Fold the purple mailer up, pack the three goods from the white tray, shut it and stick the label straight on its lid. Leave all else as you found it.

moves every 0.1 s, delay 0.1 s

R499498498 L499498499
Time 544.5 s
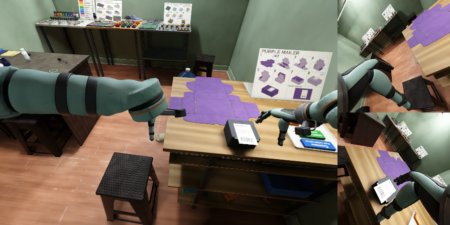C542 R586595333500600500475500597081t513490603i518589604m503590605e600496263 L487590332500600500526500403081t513510603i518411604m503411605e422533287 E485536

B503497498
B510490495
R501500501 L501500500 B519480490
B527471485
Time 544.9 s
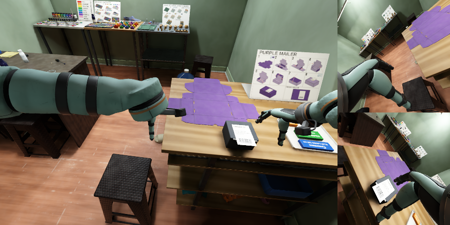C542 R586594334500600500475500597081t513490603i518589604m503590605e600496265 L487589333500600500526500403081t513510603i518411604m503411605e422533288 E485536

B534464481
R504502504 B539459478
B541456477
B540457478
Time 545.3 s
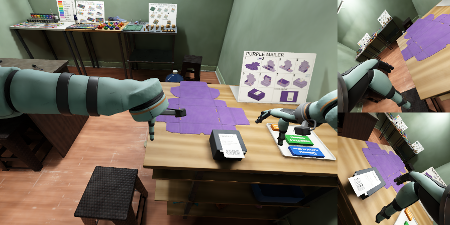C542 R586595333500600500475500597081t513490603i518589604m503590605e597496261 L487590332500600499526499403081t513510603i518411604m503411605e420533283 E485536

B537461480
B532467482
B525474486
B516483491
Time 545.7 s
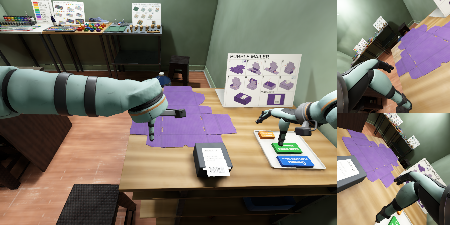C542 R585595332499600499475500597081t513490603i518589604m503590605e597496260 L486590331500600499526499403081t513510603i518411604m503411605e419532283 E485536

B507492495
B507495490
B515492475
B524486458
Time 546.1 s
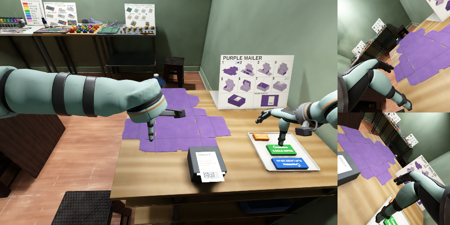C542 R586594333500600500475500597081t513490603i518589604m503590605e599496264 L486589332500600500526500403081t513510603i518411604m503411605e421532286 E485536

B530481448
B531480446
B527483454
B518489469
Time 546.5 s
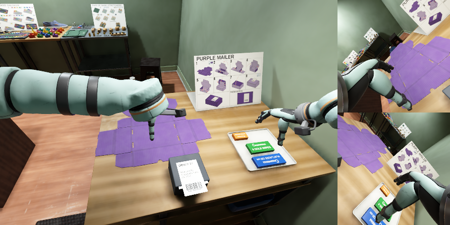C542 R586596333500600499475501597081t513490603i518589604m503590605e598496261 L487590332500600499526499403081t513510603i518411604m503410605e420533282 E485536

hold
hold
hold
hold
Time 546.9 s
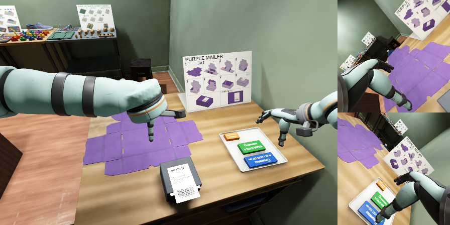C542 R585594332500600500475500597081t513490603i518589604m503590605e600496262 L486589331500600500526500403081t513510603i518411604m503411605e421532287 E485536

hold
hold
hold
hold
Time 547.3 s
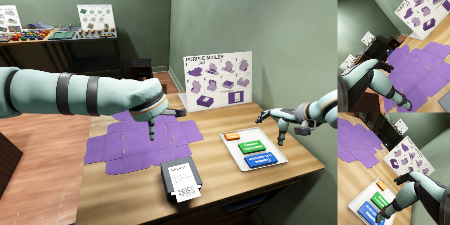C542 R586596333500600499475501597081t513490603i518589604m503590605e599496263 L487590332500600499526499403081t513510603i518411604m503411605e422533286 E485536

hold
hold
hold
Li499500500m500507500
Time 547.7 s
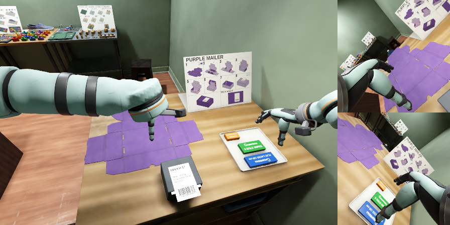C542 R586595333500600500475500597081t513490603i518589604m503590605e600496263 L487589332500600500526500403081t513510603i518411604m503411605e422533288 E485536

Li497500500m500525495
Li496500500m501545478
Li496500500m502545461
Lm501529463
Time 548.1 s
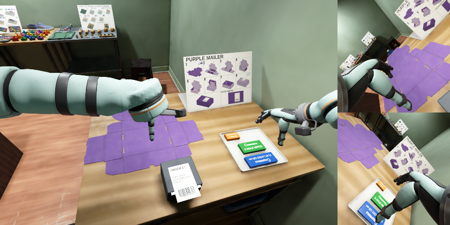C542 R586595333500600500475500597081t513490603i518589604m503590605e599496263 L487590332500600500526500403070t513510603i515411604m505445594e422533287 E485536

Lm500510477
Lm501502494
Lm500500497
hold
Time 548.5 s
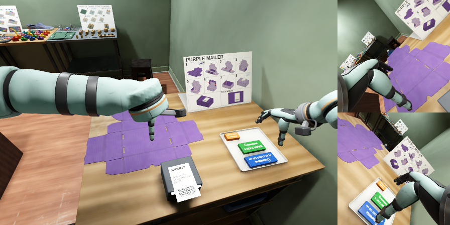C542 R586595333500600500475500597081t513490603i518589604m503590605e600496263 L487590332500600500526500403060t513511603i513412604m505463565e422533287 E485536

L501500498500500499500
L505504496498500495500
L510508493496500491500e497508501
L515512491494500487500e497509501
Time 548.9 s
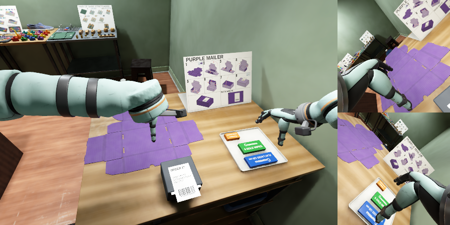C542 R586595333500600500475500597081t513490603i518589604m503590605e599496263 L489591331505600497526496403060t513511603i513412604m505463563e421534287 E485536

L521515487492499482500e497516502
L528517483489498477500e495522502
L533516480486496472500e493525501
L537512476483493467500e492529500
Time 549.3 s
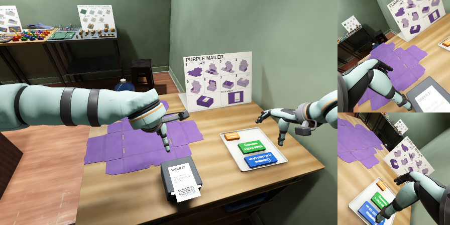C542 R586595333500600500475500597081t513490603i518589604m503590605e600496263 L501599325534592484523475406060t513511603i513412604m505463563e420540288 E485536

L540506473479491463500e491533499
L541497473474488459500e491536497
L540487476469484455500e491539495
L536476481464481452500e491542492
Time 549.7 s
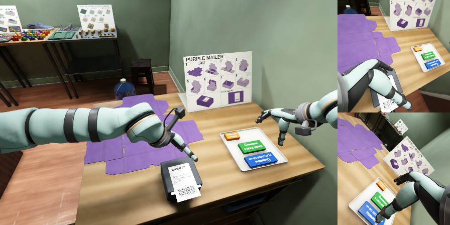C542 R586595333500600500475500597081t513490603i518589604m503590605e599496263 L521599313581549468511433426060t513511603i513412604m505463563e417554288 E485536

L527468489459479451500e491544489
L515461500455477449500e492545486
L500459513451475447500e493546483
L485460525447475446500e494544481
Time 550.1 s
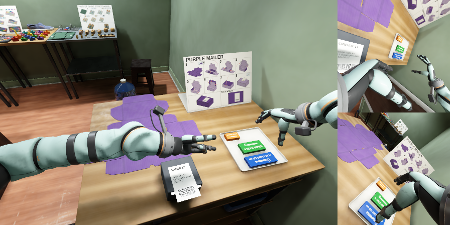C542 R586595333500600500475500597081t513490603i518589604m503590605e600496263 L531581312593464497464409477060t513511603i513412604m505463563e414572283 E485536

L471462533443477444500e497540481
L460467537440479442500e499534483
L453478538440482441500e501527486
L451494536442483442500e503522488
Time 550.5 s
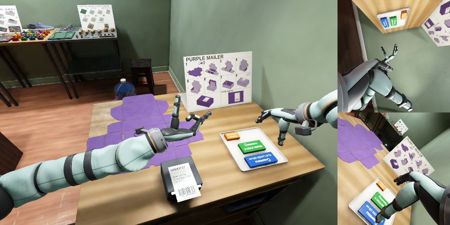C542 R586595333500600500475500597081t513490603i518589604m503590605e599496263 L516565330532439572406469515060t513511603i513412604m505463563e412587276 E485536

L451511530445483444500e504519489
L453526522448483448500e503517489
L458536512452482452500e503516490
L463541501456480457500e504515491
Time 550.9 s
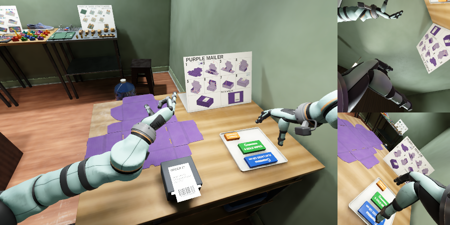C542 R586595333500600500475500597081t513490603i518589604m503590605e600496263 L493576344485511598416550481060t513511603i513412604m505463563e412595272 E485536

L470542492460480463500e504513491
L476541485464481469500e504512492
L480537480469481474500e503511493
L483531478473483479500e503509493
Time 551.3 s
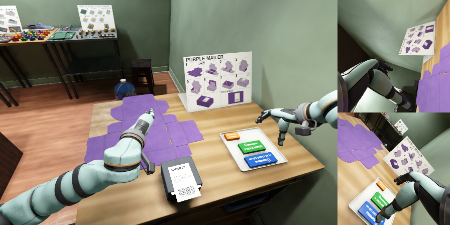C542 R586595333500600500475500597081t513490603i518589604m503590605e600496263 L481597339482572568460558429060t513511603i513412604m505463563e413600267 E485536

L486525478476485484500e503507494
L490520478480487488500e504506495
L492514481485489491500e503506496
L494510484488492494500e502504497
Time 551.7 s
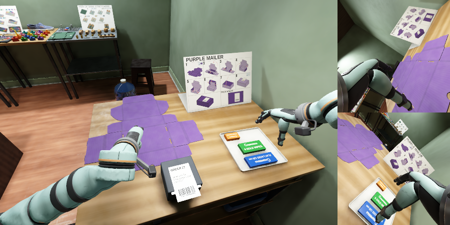C542 R586595333500600500475500597081t513490603i518589604m503590605e600496263 L476608329490592537490536407060t513511603i513412604m505463563e414604264 E485536

L495507488491495496500e502503498
L496503492494496498500e501502499
L498501496
hold
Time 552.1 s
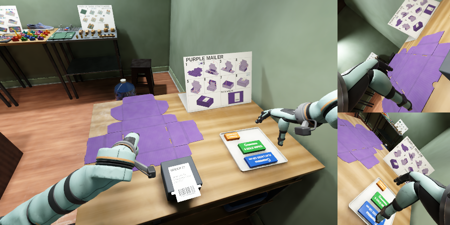C542 R586595333500600500475500597081t513490603i518589604m503590605e600496263 L474612324493597525499525403060t513511603i513412604m505463563e414606263 E485536

L499499499500500500500
hold
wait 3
L499497498
hold
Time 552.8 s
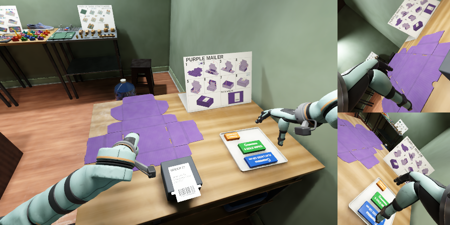C542 R586595333500600500475500597081t513490603i518589604m503590605e600496263 L474612324493597525499525403060t513511603i513412604m505463563e415606263 E485536

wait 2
Rm500499500
Ri498500500m500487500
Ri497500500m500460488
Ri496500500m501453471
Ri496500500m502462460
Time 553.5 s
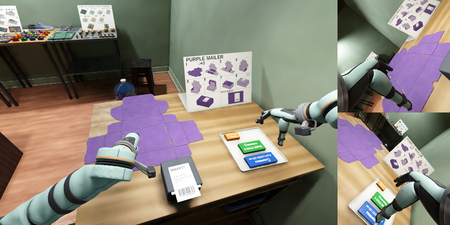C542 R586595333500600500475500597080t513490603i516589604m503575605e600496263 L474611324493597525499525403060t513511603i513412604m505463563e415606263 E485536

Ri498500500m502482467
hold
hold
hold
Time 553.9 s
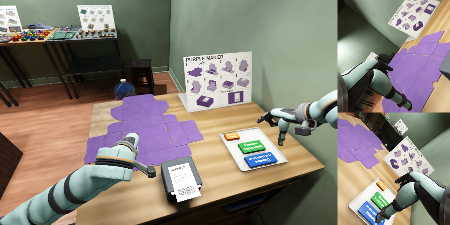C542 R586595333500600500475500597061t513489603i513588604m505537564e600496263 L474611324493597525499525403060t513511603i513412604m505463563e415606263 E485536

hold
R500499501501499500500
R501501505502499499500
R503503509504498498500
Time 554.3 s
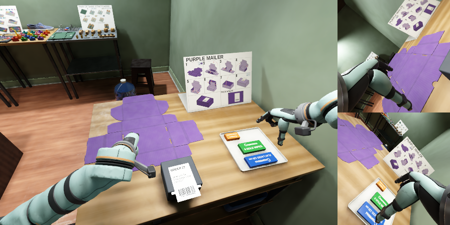C542 R586596334500600501474499596061t513490603i513589604m505536563e600497263 L474611324493597525499525403060t513511603i513412604m505463563e415606263 E485536

R503505512505497498500
R503507516506497497500e528528502
R502509519506496496500e532536503
R499513521506495496500e533544506
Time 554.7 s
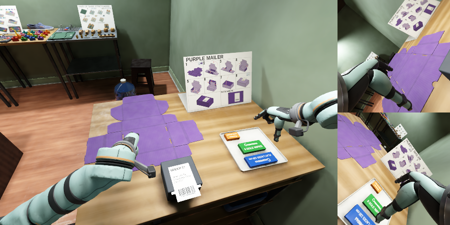C542 R588599341504600508469493595061t513490603i513589604m505536563e610505264 L474611324493597525499525403060t513511603i513412604m505463563e415606263 E485536

R496516523506495496500e532552509
R492519525505495495500
R483517527505494496500e520566517
R473513530505493498500e511568521
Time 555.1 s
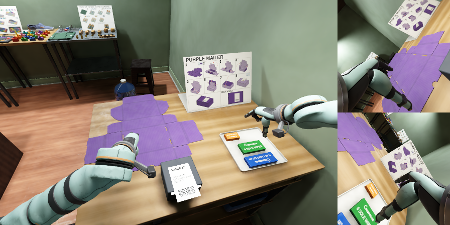C542 R586608352509598516461489591061t513490603i513589604m505536563e623528268 L474612324493597525499525403060t513511603i513412604m505463563e414606263 E485536

R462509531504491499500e501571526 Le501501500
R454507528502490499500e490571530
R447505523500488499500e479568532
R441503519499486500500e469563533
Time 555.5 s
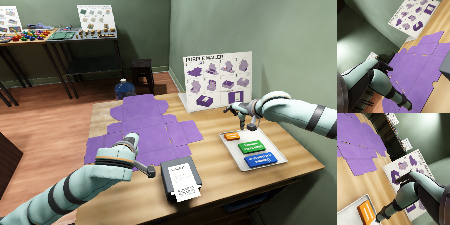C542 R568613365508598520448487584061t513490603i513589604m505536563e624558279 L474611324493597525499525403060t513511603i513412604m505463563e415606263 E485536

R437501514499484501500e461555532
R434499508499482501500e455548530
R434495502499480500500e451540528
R437493497499480500500e450532524
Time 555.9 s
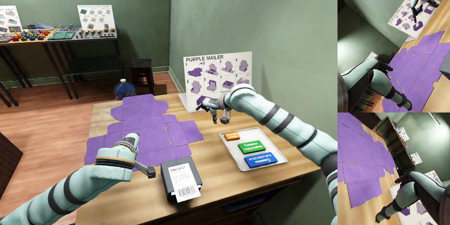C542 R540613371502598518428489568061t513490603i513589604m505536563e607582293 L474612324493597525499525403060t513511603i513412604m505463563e415606262 E485536

R441492494499481501500e451524519
R447491491500482501500e455518515
R455491490501484501500e461513512
R465492491501487500500e469508509
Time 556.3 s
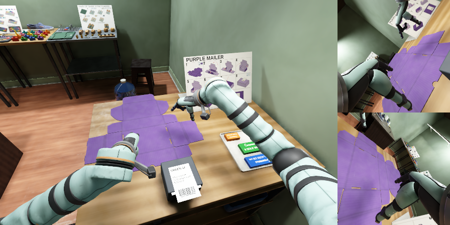C542 R515610369497598517411489545061t513490603i513589604m505536563e587594302 L474612324493597525499525403060t513511603i513412604m505463563e415606263 E485536

R475494492500491500500e477505506
R486496495500495501500e486503503
R495497497
hold
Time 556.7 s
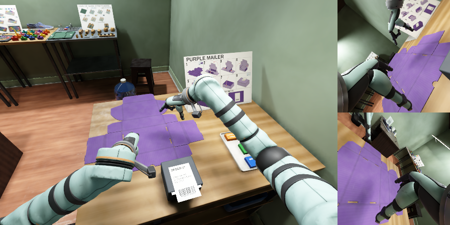C542 R506609366494598517406489534061t513490603i513589604m505536563e577596305 L474611324493597525499525403060t513511603i513412604m505463563e415606263 E485536

R500498499500500500500
hold
E501501
E507513
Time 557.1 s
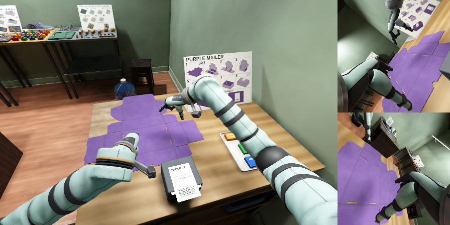C542 R505609366494598517406489534061t513490603i513589604m505536563e576596305 L474611324493597525499525403060t513511603i513412604m505463563e415606263 E485536

E516530
E521541
E518534
hold
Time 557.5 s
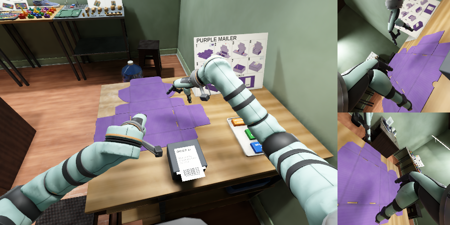C549 R514606367495598517409488539061t513490603i513589604m505536563e581594301 L481609327495597525493525403060t513511603i513412604m505463563e418604269 E489543

hold
hold
hold
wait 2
R483511504501494499500 L499506499t500499501i500502501
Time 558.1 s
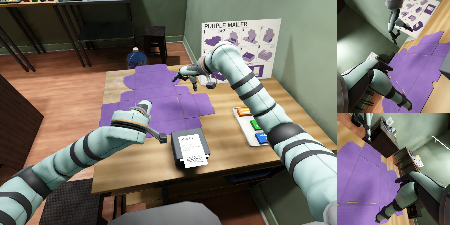C552 R518605367496598517410489542061t513490603i513589604m505536563e583593299 L483608328495597525490525404060t513511603i513412604m505463563e419603272 E490546

R466524510501488498500 L499513500t500493501i500507500
R461528512500486497500 L498516501t500490499i500512494
R460528511501485497500 L499516501t500487494i500513490e492499497
R461529510501486497500 L500516500i500511487e493498498
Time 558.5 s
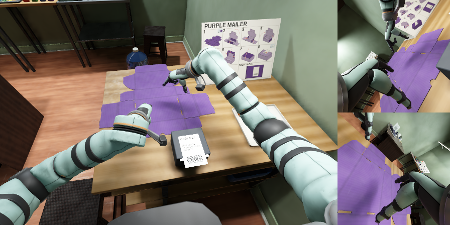C552 R506614371496598517404491528061t513490603i513589604m505536563e572593303 L483613328495597525490525404052t513506604i513420605m505463563e417603270 E490546

R465530509501486497500 L500515499i500503493
R475533506501488498500 L499515499t497501492i500503495
R486535503501491499500 L499516500i500502498
R494529501501495499500 L500515501t499501487
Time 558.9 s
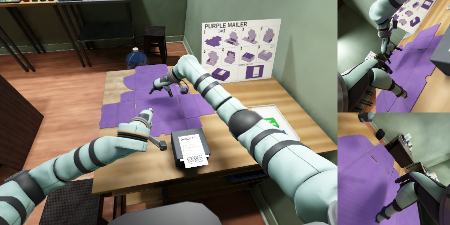C552 R492629376496599516400495508061t513490603i513589604m505536563e554589307 L483621328495597525490525404032t514491605i513430593m505463563e415604269 E490546

R498521499 L501515501t499499493
R500514498 L501514500t500497495
R501509498 L500514500t500498499i500501500
R501505498 L499513500t500496500i500505499m500500498
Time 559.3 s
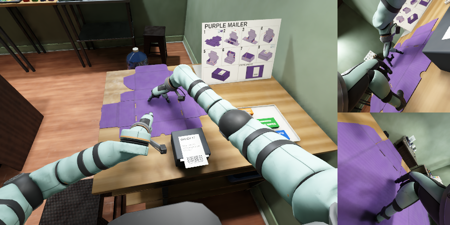C552 R490639376496598517400495503061t513489603i513589604m505536563e548588307 L483628329495597525490525404032t513492592i513432591m505463563e415605267 E490546

R502506499 L499513501500500499500t499500500i500501500m500501500e496499500
Rt502502501 L500513502t500497499i500503500m500500499
L501511502t500500498i500497500m500500501
Rt503504502 Li500498500
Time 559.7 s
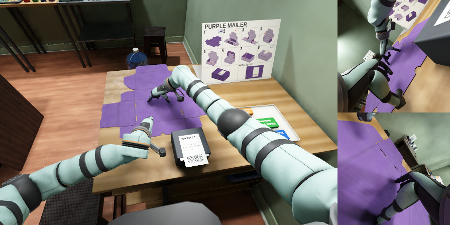C552 R490640377498598517400497503063t511487602i513589604m505536563e548588308 L483635330496597526491525404028t513490592i513435591m505464562e414605268 E490546

L501500500
Rt503505502 L501499500
hold
Rt503505502
hold
Rt503506502
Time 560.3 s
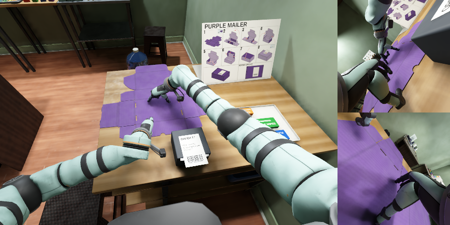C552 R490640377498598517400497503062t512488603i513589604m505536563e547588308 L483636330496597525491525404029t513489590i513433591m505463563e414605267 E490546

L502499501
Rt504506502
hold
Rt504507502
hold
L501502501
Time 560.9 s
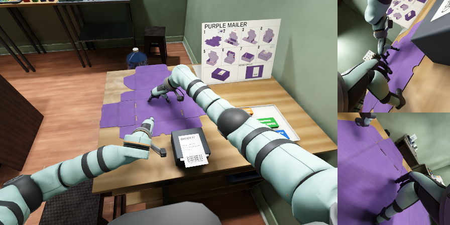C552 R490640377498598517400498503062t512488603i513589604m505536563e547588308 L483636331496597525491525404029t513489590i513433591m505463563e414605267 E490546

L501507502
Rt504508503 L501510502
L500509502
L500507503
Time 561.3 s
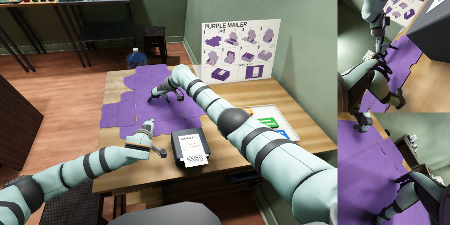C552 R490640377498598517400498503062t512488603i513589604m505536563e547588308 L483640331496597525491525404029t513489590i513433591m505463563e414606267 E490546

L500504504
Rt504508503 L500502505
L500501506
L499501506
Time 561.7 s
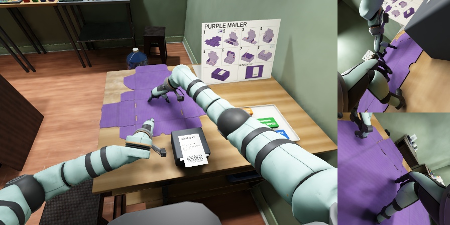C552 R490640377498598518400498503061t512489603i513589604m505536563e547588308 L483642333496597525491525404029t513489590i513433591m505463563e415606268 E490546

L499501504
Rt505508503 L500501503
hold
Lt501499500
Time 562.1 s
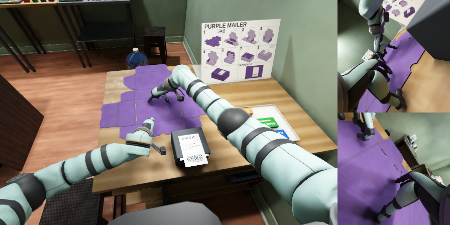C552 R490640377498598518400497503060t512490603i513589604m505536563e547588308 L483641335496597525491524404029t513490591i513433591m505463563e415605269 E490546

Rt506507502
hold
L500500502
L500498503t500498500e498496503
L500496503
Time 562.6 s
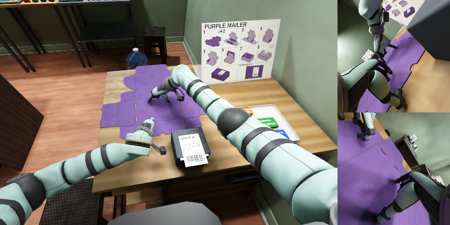C552 R490640378498598518400498503061t512489603i513589604m505536563e547587308 L483641335496597525491524403029t513490591i513433591m505463563e415605269 E490546

L500494503
Rt507509503 L500491502
L500487503
L500485505t499497498
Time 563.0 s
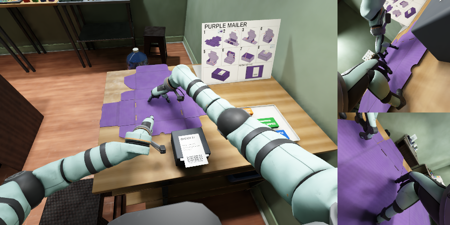C552 R490640377498598518400498503062t512489603i513589604m505536563e547587308 L483639335496597525491525404030t514490591i513433591m505463563e414604269 E490546

L500486505t500500499
Rt507509503 L500486505t500501500
L499486507
L499487508
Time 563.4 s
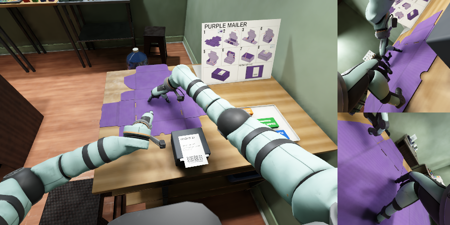C552 R490640377498598518400498503061t512489603i513589604m505536563e547587308 L482634337496597525491525404027t513488590i513433591m505463563e415602271 E490546

L498489509
L498489510e499491509
Rt508509503 L499490510
L498491512
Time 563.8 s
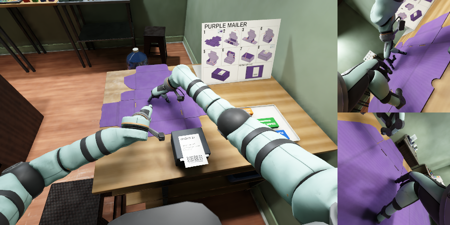C552 R490640377498598518400498503061t512489603i513589604m505536563e547588308 L482629341496597525491525404028t513489591i513433591m505463563e414599274 E490546

L497491516
L497492520
L497494523
Rt508509502 L496498522t500495500i500504500
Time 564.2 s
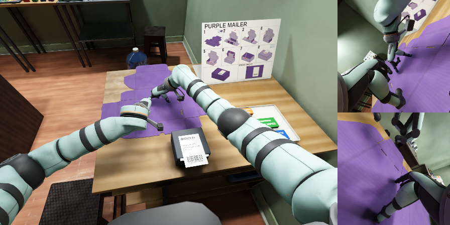C552 R490640377498598518400498503061t512490603i513589604m505536563e547588308 L480625348496597525491525404028t513489591i513433591m505463563e415595278 E490546

L496503519t500495499i500504499m500500499
L496507515t500499500i500501500m501500500e502493506
L497510512t501497500i501505501
L497510510
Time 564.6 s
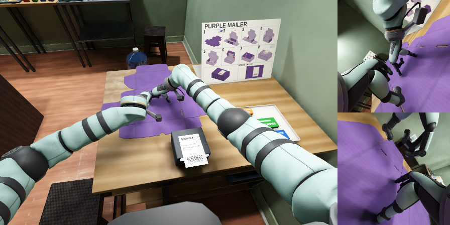C552 R490640377498598518400498503061t512489603i513589604m505536563e547587308 L479627357496597525491525404023t513485590i513436591m505463562e417592281 E490546

L498508507
L500505504t500498500i500502500m499500500
Rt508510503 Lt500498500
L502497496502504499500t499500500i500502499
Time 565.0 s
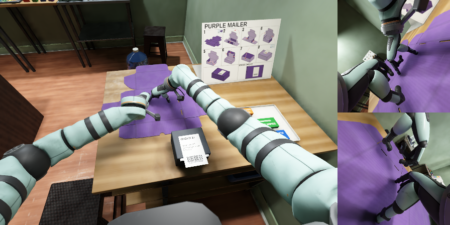C552 R490640377498598518400498503061t512489603i513589604m505536563e547587308 L478631360496597525491525404019t514483591i514440592m506463562e418592281 E490546

L504491487506511497500t500499500i500500499
L505488480508516495500t500502500i500497500
L506490476508518495500
L507495476508518495500t500504500i499494500
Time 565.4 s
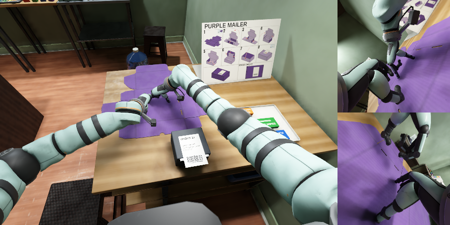C552 R490640377498598518400498503061t513489603i513589604m505536563e547587308 L479628356504594533478533408018t513482591i514440591m505463562e411592278 E490546

Rt509510503 L508499477508518494500t500504500
L508502477509519494500t499504500i499496500
L507506477509519494500t499504500i499497500
L499506480507517495500i500498500
